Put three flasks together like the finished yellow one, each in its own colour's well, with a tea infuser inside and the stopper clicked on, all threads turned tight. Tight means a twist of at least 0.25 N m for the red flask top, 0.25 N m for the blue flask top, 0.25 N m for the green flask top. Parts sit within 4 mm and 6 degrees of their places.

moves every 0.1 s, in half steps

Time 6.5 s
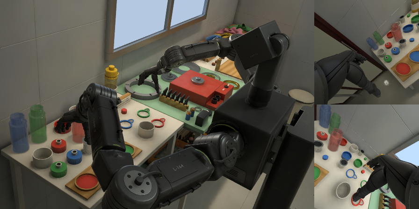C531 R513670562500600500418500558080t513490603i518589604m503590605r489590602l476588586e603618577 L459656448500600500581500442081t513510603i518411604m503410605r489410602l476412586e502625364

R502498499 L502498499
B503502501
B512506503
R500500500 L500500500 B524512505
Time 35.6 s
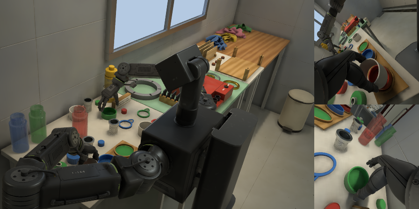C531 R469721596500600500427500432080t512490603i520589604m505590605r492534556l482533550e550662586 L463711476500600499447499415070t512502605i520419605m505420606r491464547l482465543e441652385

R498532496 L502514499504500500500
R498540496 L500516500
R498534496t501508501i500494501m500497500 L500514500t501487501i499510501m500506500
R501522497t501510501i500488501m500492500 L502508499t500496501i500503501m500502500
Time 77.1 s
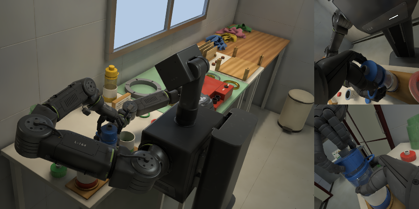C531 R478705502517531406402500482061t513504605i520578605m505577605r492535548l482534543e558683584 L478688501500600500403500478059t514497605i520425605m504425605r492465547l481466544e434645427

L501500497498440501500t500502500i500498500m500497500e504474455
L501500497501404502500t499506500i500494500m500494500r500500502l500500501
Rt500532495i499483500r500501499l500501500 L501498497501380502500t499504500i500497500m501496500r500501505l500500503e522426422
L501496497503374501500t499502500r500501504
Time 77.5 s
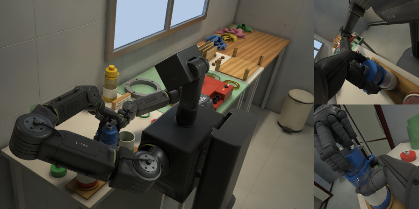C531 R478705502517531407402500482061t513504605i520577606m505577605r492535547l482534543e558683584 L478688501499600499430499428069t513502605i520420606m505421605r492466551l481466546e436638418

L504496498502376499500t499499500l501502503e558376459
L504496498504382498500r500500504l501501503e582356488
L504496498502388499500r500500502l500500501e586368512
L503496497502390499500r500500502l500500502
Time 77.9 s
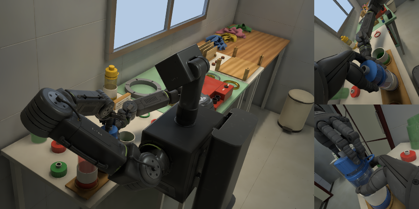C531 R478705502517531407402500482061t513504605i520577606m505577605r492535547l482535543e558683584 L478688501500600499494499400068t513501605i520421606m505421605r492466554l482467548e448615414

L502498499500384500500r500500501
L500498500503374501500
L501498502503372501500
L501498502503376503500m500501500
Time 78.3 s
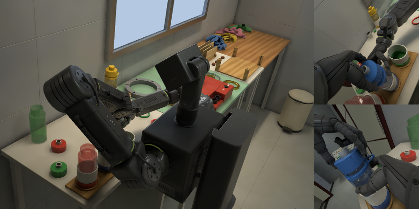C531 R478705502517531407402501482061t513504605i520577606m505577605r492535547l482535543e558683584 L478688501501600500563499422068t513501605i520421606m505421605r492466555l482467550e459603425

L502498499501406502500t500494500i500505500m500506500
L501498497501446502500t500488500i500511500m500512500
Lt500488500i500511500m500511500
L500500496500498500500t500498500i500499500m500499500
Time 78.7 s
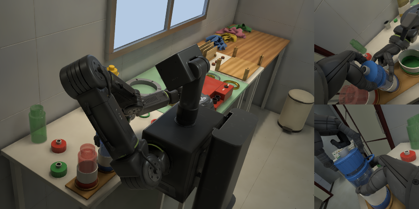C531 R478705502517531406402500482061t513504605i521577606m506577605r492535547l482535543e558683584 L478688501500600500584500446057t512497604i520427606m505427606r492466555l482467550e466600435

L501500497498526501500t502485500i499503500m500504499r500500499l500499499
L504500498498562501500t503473498i499509500m500510498r500500497l501500498
L501500497500596500500t502470496i499513500m500514498l501500498
L500500496500620500500t501469495i499516499m500516497l501500498e425558404
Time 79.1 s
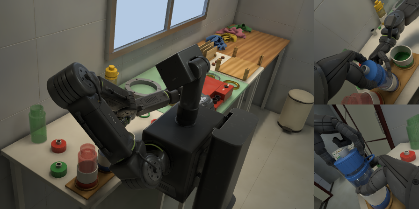C531 R478704503517531406402500482061t513504605i521577606m505577605r492535547l482535543e558683584 L478688501500600499557499418055t513494605i520426606m505426605r492466552l483467548e459603428

L500502496499628498500r500500498l501500498
L501502497500626500500r500500498l500500498
L500500500502624499500t501470494r500500498l500500498e426598447
L500500500502622499500e412638469
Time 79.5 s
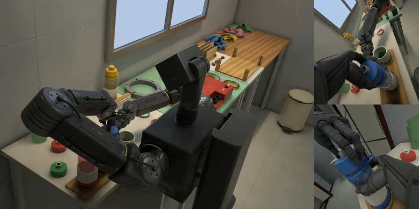C531 R478704502517531406402500482061t513504605i521577606m505577605r492535547l482535543e558683584 L478688501499600499485499401055t513494605i520427606m505427605r492467550l482467545e448615415

L499502498501624497500r500500498l500499498
L498502496499630498500
L503500497499634498500
L504500498499628498500m500516497r499499499l500499499e474578575
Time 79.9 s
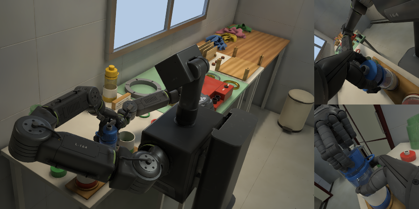C531 R478705502517531407402501482061t513504605i520577606m505577605r492535547l482535543e558683584 L478688501499600500421499439055t513494605i520426606m505426605r492467549l482466544e436639417

L504500498499612498500t500479497i499511499m500512498r500499499e490544581
L504500498499576498500t500494500i500503500m500504500r500500501
L505500498499540498500t500501500i500499500m500499500r500501501l500501501
Rt502531495i498483500r500501500 L503498497t500501500i500499500m500499500
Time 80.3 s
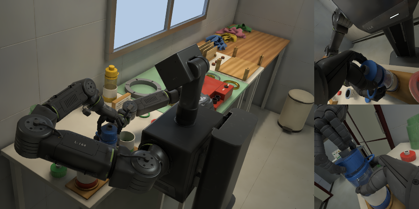C531 R478705502517531406402500482061t513504605i520577606m505577605r492535547l482535543e558683584 L478688501500600501403500478058t514496605i521425605m505425605r492467549l482466544e434645427

L503498497498504501500t500501500i500498500m500498500
Lt500502500i500498500m500498500
Lt499506500i500495500m500495500r500500501l500500501
Lt499505500i500497500m500497500r500500503
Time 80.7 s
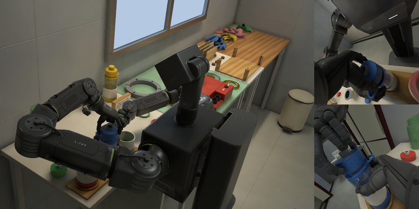C531 R478705502517531406402500482061t513504605i520577606m505577605r492536547l482535543e558683584 L478688501500600500402500478066t513500605i521421605m505421605r492467550l482466545e434645428

L501500497t499502500l500500501
L501500497500498500500r500499504l501501504
L501500497500488500500i499500500
L501498497500456500500r500499503e502482464
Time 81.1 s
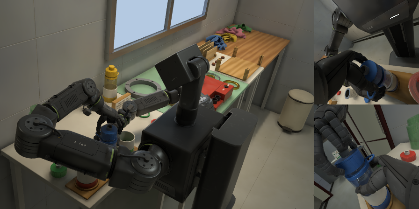C531 R478705502517531406402500482061t513504605i520577606m505577605r492536547l482535543e558683584 L478688501500600500403500474068t513501605i520421605m505421605r492466554l482467548e434645427

L501498497500418500500r500500502
L501498497501388502500l500500501e517438425
L501498497503374501500
L502498499503374501500l500500501e547390448
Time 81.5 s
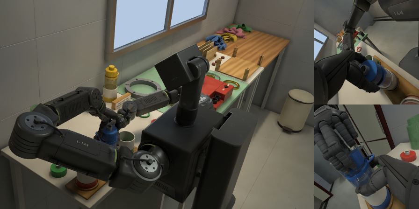C531 R478705502517531407402500482061t513504605i520577606m505577605r492536547l482535543e558683584 L478688501499600499440498420068t513501605i520421605m505421605r492466555l482468549e437635416

L504496498504380498500
L504496498502386499500
L503498497502386499500e558410522
L502498499502382499500
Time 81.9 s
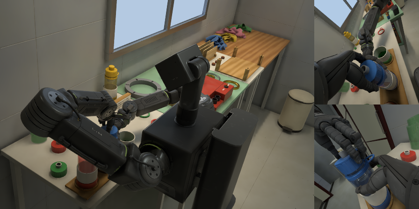C531 R478705502517531406402500482061t513504605i520577606m505577605r492536547l482535543e558683584 L478688500500600498505498400068t513501605i520421605m505421605r492466556l482468550e448615415

L500498500503374501500
L501496502503370501500
L503498501503374503500e570444603
L503498501502394504500t500496500i500504500m500504500e577446590
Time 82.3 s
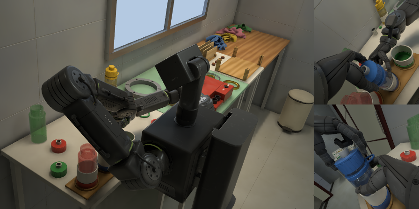C531 R478705502517531406402500482061t513504605i520577606m505577605r492536547l482535543e558683584 L478688501501600500572499431068t513501605i520421605m505421605r492466556l482468550e457606428

L502498499501434502500t500490500i500510500m500510500
L501498497500472500500t500488500i500512500m500512500
L500500496500496500500t500498500i500499500m501500500
L500500496500516500500t501488500i500502500m500503499r500500498l500499499
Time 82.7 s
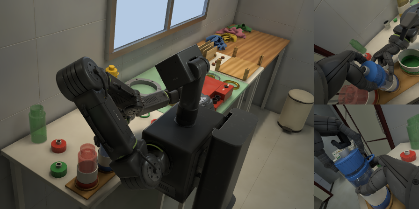C531 R478705502517531407402500482061t513504605i520577606m505577605r492536547l482535543e558683584 L478688501500600500584500445058t512497604i520426606m506426605r492466555l482467550e463602435

L501500497500550500500t502476498i499508500m500508498l500500498e470516461
L502500499500586500500t502470496i499514500m499513498r500500497
Rt500531495 L501500497500614500500m500513498l501500498
L500500496500626500500t501469494i499517498m500517497r500500498l501499498e434560405
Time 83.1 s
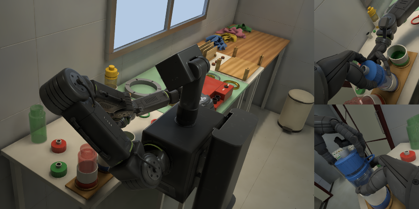C531 R478704503517531406402500482061t513504605i520577606m505577605r492536547l482535543e558683584 L479688501500600499546499411055t513494605i520427606m505427605r492466552l483467547e456606425

L499502494500628500500r500500498
L499500498502624499500r500500498l500500498e438580440
L500500500502622499500r500500498l500500498e418626464
L498500501502624499500
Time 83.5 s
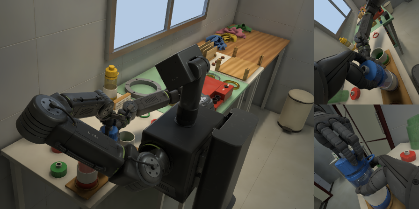C531 R478704502517531406402500482061t513504605i520577606m505577605r492536547l482535543e558683584 L478688501499600499473499404054t513494605i520427605m505427605r492466550l482467545e444620414

L499502498499628498500m500516497r500500498l500500498
L501500497499632498500
L504500498498630496500
L504500498498622496500t499474496i499514499m500514498r500499499l500499500e486556581
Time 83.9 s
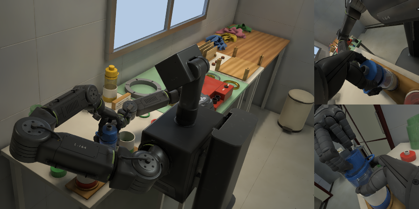C531 R478705502517531406402500482061t513504605i520577606m505577605r492536547l482535543e558683584 L478688501499600500413499450054t514494605i520427605m505427605r492466548l482467544e435641419

L504500498498588496500t500489499i499506500m500506499
L504500498499550498500t500501500i500499500m500499500r500500501l500500501
Lt500501500r500501501l500501500
L501498497500500500500t500501500i500498500m500498500
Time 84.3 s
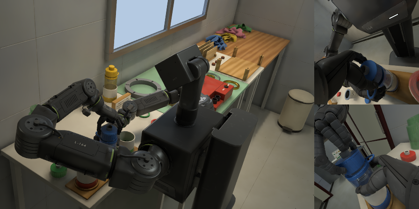C531 R478705502517531406402500482061t513504605i520577606m505577605r492536547l482535543e558683584 L478689501500600500402500478059t515497604i520425605m505425605r492466549l482467544e434645428

L501498497498466501500t500501500i500498500m500498500
L501498497498428501500t499504500i500496500m500496500e505468447
L501500497501394502500t499505500i500495500m500495500r500500503l501501502
L503498497503376501500t499503500i500497500m500497500l500500504e526420425
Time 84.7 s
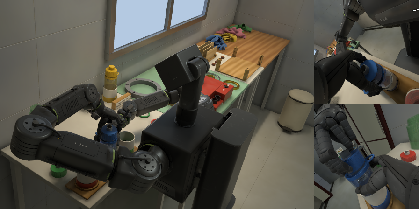C531 R478705502517531406402500482061t513504605i520577606m505577605r492536547l482535543e558683584 L478689501499600499421499438068t514501604i520420605m505421605r492467550l482467545e435641421

L503498497502374499500t499501500i500499500m500499500l500500503
L504496498504378498500i500501500r500500502l500500502e558378468
L504496498502384499500l500500501
L504496498502386499500r499500502l500500501
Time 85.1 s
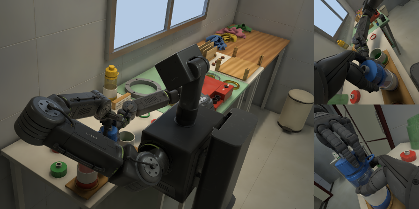C531 R478705502517531406402500482061t513504605i520577606m505577605r492536547l482535543e558683584 L478689501500600499483499401068t513501604i520421605m505420605r492467553l482467548e444621414

L504498498502386499500l500500501
L502498499503378501500r500500502l500500501e560428565
L500498500503372501500l500500501
L501496502503372501500l500500501e573440601
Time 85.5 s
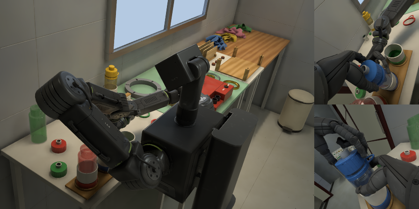C531 R478705502517531407402500482061t513504605i520577606m505577605r492536547l482535543e558683584 L478689500501600499553499415068t513501604i520421605m505420605r492467555l482467549e454607423

L503498501501384502500t499497500i500503500m500503500r500499501
L502498499501422502500t499491500i500509500m500509500
Lt500488500i500512500m500512500
Lt500497500i500501500m500501500
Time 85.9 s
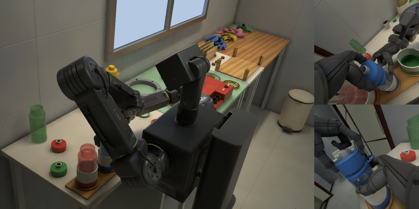C531 R478704503517531406402500482061t513504605i520577606m505577605r492536547l482535543e558683584 L478688501500600500584500446057t512497604i521427605m505427605r492466556l482467549e464601435

Lt501487500i499504500m500503499r500500498l501500499
Lt502474498i498510500m500508499l501500498
Lt503469496i498514499m500513498r500500497
Ll501500498
Lt504469494i499517498m500515497r500500498l500500498
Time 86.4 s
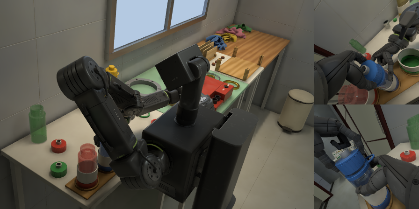C531 R478704503517531407402500482061t513504605i520577606m505577605r492536547l482535543e558683584 L478688501500600500584500446055t512494605i520427605m505427605r492466552l483467547e464601436

Lr500500498
L501500497500508500500r500500498l500500498
L501500497500538500500
L501500497500576500500r500500498l500499498e452528436
L499500498500608500500
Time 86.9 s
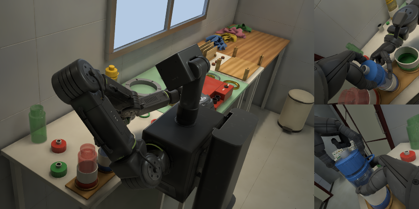C531 R478704503517531406402500482061t513504605i520577606m505577605r492536547l482535543e558683584 L478688501500600499572499430055t513494605i520427605m505427605r492466550l482467545e460603431

L498500496500624500500r499500498e435556402
L500500496500626500500
L501500497500622500500
L502500499502618499500t501469495r500499499l500499499e426604456
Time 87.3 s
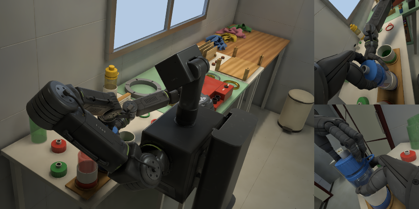C531 R478705502517531407402500482061t513503605i520577606m505577605r492536547l482535543e558683584 L478689500500600498506498400055t513494605i520427605m505427605r491466548l482466544e450613416

L501500502502618499500e414638479
L499502498502620499500
L498502496502628499500
L503500497502632499500
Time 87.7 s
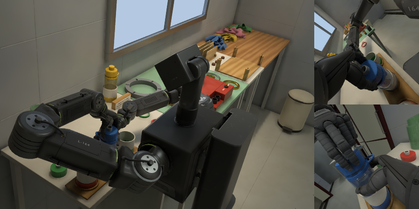C531 R478705502517531406402500482061t513503605i520577606m505577605r492536547l482535543e558683584 L478689501500600499439499421055t513494605i520427605m505427605r492465548l482465543e437635415

L504500498500628500500e479568577
L504500498500606500500t500481498i499510500m500509499e494532575
L504500498500568500500t500497500i500502500m500502500
L501500497500532500500t500501500i500499500m500499500
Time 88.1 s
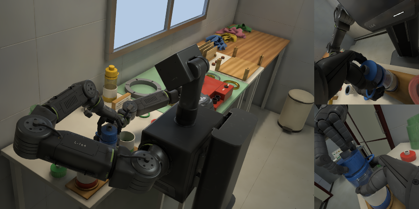C531 R478705502517531406402500482061t513503605i520577606m505577605r492536547l482535543e558683584 L478689501500600500403500474056t513495605i520427605m505427605r492465548l482465543e434644426

L501500497t500501500i500499500m500499500
L501500497500486500500t500501500i500498500m500498500
L501500497500448500500t500502500i500498500m500498500
L501500497501410502500t500506500i500495500m500494500r500500502l500500501e508460435
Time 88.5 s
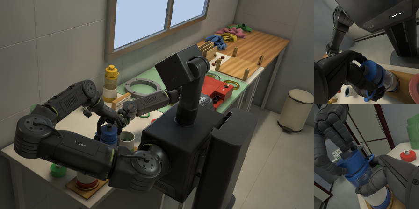C531 R478705502517531406402500482061t513503605i520577606m505577605r492536547l482535543e558683584 L478689501500600500405500468061t513497605i520424605m505424605r492465548l482465543e434644425

L501498497501382502500t500504500i500496500l500501503
L501496497500374500500t500502500i500498500m501498500r500501505l501502504e534406434
L504496498502376499500t500499500r500501503l501501504
L504496498502382499500l500500503
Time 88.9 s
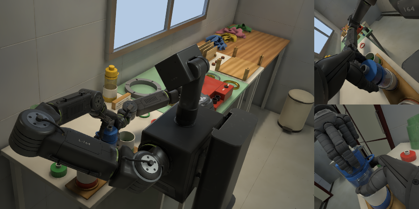C531 R478705502517531407402500482061t513503605i520577606m505577605r492536547l482535543e558683584 L478689501499600499450499413068t513501605i520420605m505420605r492466552l482467547e439629414

L504498498502386499500r500500502l500500503
L504498498502386499500l500500501e553420527
L502498499503380501500r500500502l500500501
L501496502503372501500r500500502l500500501
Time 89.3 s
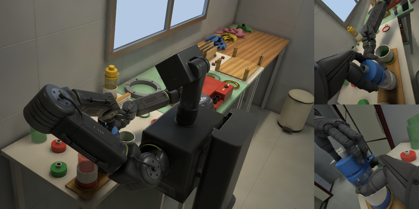C531 R478705502517531407402500482061t513503605i520577606m505577605r492536547l482535543e558683584 L478689500500600498517498402068t513501605i520421605m506421605r492466554l482467549e449613418

L501496502503370501500e556444597
L503496501503374501500e575440605
L502498499502402504500t500495500i500507500m500506500
L501498497501444502500t500489500i500512500m500512500e547472551
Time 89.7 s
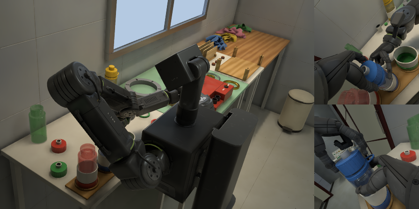C531 R478705502517531406402500482061t513503605i520577606m505577605r492536547l482535543e558683584 L478689501501600500579500438065t513500605i520422605m506422605r492466555l482467550e460603434

Lt500488500i500511500m500511500
L498500496500496500500t500493500i499502500m500501500
L501500497500516500500t502481499i498507500m499505499r500500498l501500498
L502500499500540500500t503470496i498513500m499511498
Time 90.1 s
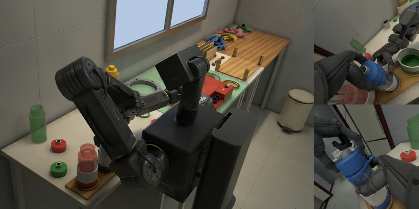C531 R478705502517531407402500482061t513503605i520577606m505577605r492536547l482535543e558683584 L478689501500600500583500444056t512496604i520427605m505427605r492466555l482467550e463602436

L501500497500572500500t503470496m500513498r500500497
Rt502532495i499485500m499485499 L500500496500602500500t502468494i499518498m500516497l500500498e438546414
L500500496500620500500r500500498
L500502496500626500500r500500498l500500498
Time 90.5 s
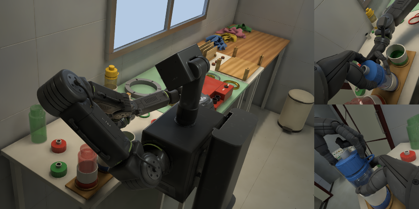C531 R478705502517531406402500482061t513503605i520577606m505577605r492536547l482535543e558683584 L478689501500600499543499410054t513494605i520427605m504428605r492466552l482467547e453608423

L501502497500622500500r500500498l501500498
L500500500502618499500e436594454
L500500500502614499500t501469494r500500498l500499498e424630477
L499500498502604499500
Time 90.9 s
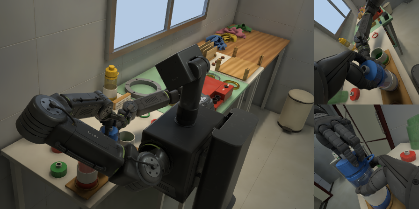C531 R478704502517531406402500482061t513503605i520577606m505577606r492536547l482535543e558683584 L478689501500600500473499404054t513494605i520427605m504428605r492467550l483467545e442624413

L501500497500592500500
L503500497500576500500m501515497r500499499l500499499
L504500498500564500500
L504500498500552500500
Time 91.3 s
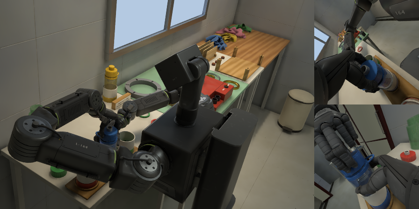C531 R478705502517531406402500482061t513503605i520577606m505577605r492536547l482535543e558683584 L478689501500600500431500428054t515494605i519427605m504428605r492466548l482465544e436639416

R501498497500500500500 L503500497500540500500t497469494r500499499l500500499
L503500497500526500500t494468494m501514497
Rt500532495m500485499
Lt491468493r499499499
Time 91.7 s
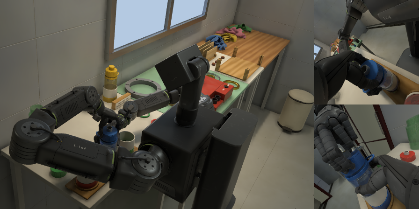C531 R478704502515531406401500484061t514503605i520577606m504576605r492536547l482535543e558683584 L478689501500600501419501441054t518495605i518427605m504429605r492465548l482465543e434642419

L503500497498504501500
Lt489468493i501518498
Rt499532495
Rt499527497i500487500m501488500 Lt491472495i500515499m501511498
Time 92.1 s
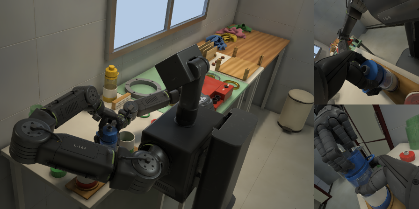C531 R478704502515531406401500484061t514503605i520577606m504576605r492536547l482535543e559683584 L478689501500600500419500441054t517495605i519427605m504429605r491464547l482465543e434642419

R500500500t499512500i500495500m500495500 L501500497500502500500t496488499i500506500m501505499
Rt500499500i500501500m499500500 L501500497500500500500t501500500i500499500m500499500
Rt500499500i500501500m500501500 Lt501501500i500499500
Rt500499500i500502500m500502500 Lt500502500i500499500m500499500
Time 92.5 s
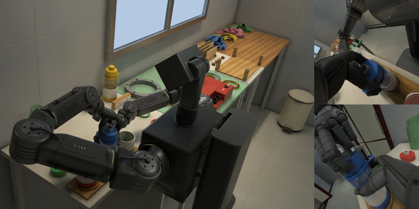C531 R478705502516531406401500483065t514500605i520578606m504578605r492536547l482535543e558683584 L478689501501600500419501441058t519497604i518425605m504427605r491464547l482465543e434642419

R502498499t500499500i500502500m500503500 L501486497t499502500i500498500m500498500
Rt500496500i500504500m500505500 L497468499501498502500t499504500i500496500m500496500e505480498
R499498513t499491499i500507500m500509500r500499501l500499503 L480444509501488502500t497505500i501494500m501493500r500502502l500500501e509470496
R496498530i500507499m501506500r500498505 L460430518500478500500t496504500i501496500r500502505l500501504e511466495
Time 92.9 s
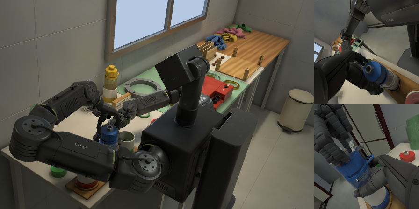C531 R478704504517531406402500482079t513494604i520585605m504585606r492536548l482534545e558683584 L476683502500600500421500438068t516501604i519420605m504421605r491466548l481465543e435640418

R491500554t499496500i500503500r500499504l501499505 L438434528500468500500t496501500i501499500m501497500r500501504l500501503e509472496
R489500568r500499502 L423450534500460500500t497497500i501503500m501502500r500500506l501502506e508476499
R489500568r500499504l501499503 L416472537500456500500t498497500i500502500m501501500
R493498558r500499504 L414488538500454500500t499492501i500504501m501504500l501500502
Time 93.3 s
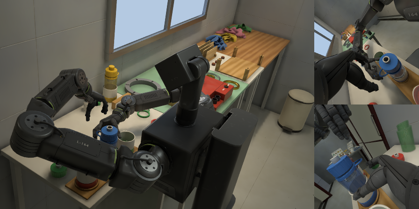C531 R476705515517531406402500482080t513492604i520586605m505586605r492534553l482533549e561683584 L463675508501600500438500421066t513500605i520422605m505421605r491466555l482468549e437635418

R502498545504502500500 L414498538501454502500t500497500i500503500m500503500l500500501
R514496537510504502500l500500501 L414506538501454502500t500494500i500504500m500503500e502492514
R532496543521510504500 L415510540501454502500t500502499i500499499m500501500e504490518
R551496556530514504500 L417514539501454502500t500502500i500499500
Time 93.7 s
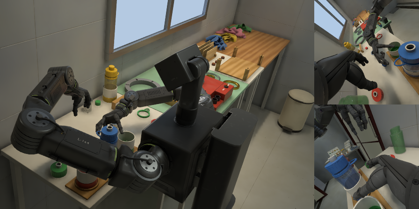C531 R479705523513538409401500486080t513492604i520586605m505586605r492534555l482533550e566680585 L447676515501600500462500407059t513496604i520424605m505424605r491466555l482468550e437634420

R563496568537516503500 L415518540501454502500t500502500
R566494574539516504500t500502500i500499500m500499499 L415520540501454502500i500501500
R566496574540516502500t500505501m500499500 L414522538501454502500
R564496575542518501500t500502500 L414524538501454502500e504496540
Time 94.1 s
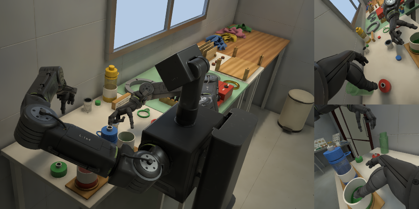C531 R490705537502559419400500497078t513495605i520585605m505586605r492534555l482533550e583671584 L432679522501600500489500401060t513497605i520425605m505424605r491466555l482468550e437634425

R566496574541518499500i500499500m500499500 L414524538501452502500
R566496574541516499500 L414522538501452502500
R566496574540516497500m500499500 L414522538502454504500
R564496575540516496500 L414522538502454504500
